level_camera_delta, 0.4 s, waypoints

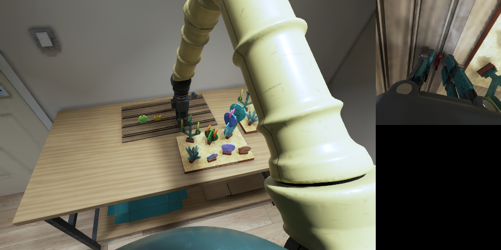R -31 647 678, -1 100 0, 25 0 -97, 29. Base. Camera 701, 0 71 70, 100 0 0

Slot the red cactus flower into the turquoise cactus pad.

R500503499500500500500 B500500500
